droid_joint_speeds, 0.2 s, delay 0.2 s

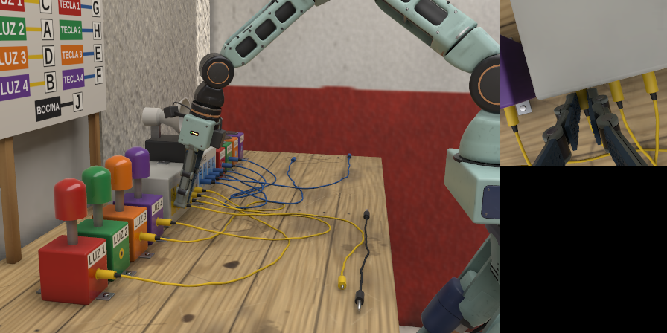R joints 22 48 26 90 -33 34 23, 650 -38 864, 25 0 -97, -6 -100 -1, 12. Torso joints 350. Base. Camera 348 1149 1205, 13 -97 -22, -99 -14 1

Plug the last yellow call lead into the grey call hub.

[0.00, 0.00, 0.00, 0.00, 0.00, 0.00, 0.00, 0.79, 0.000, 0.000, 0.000, 0.00]
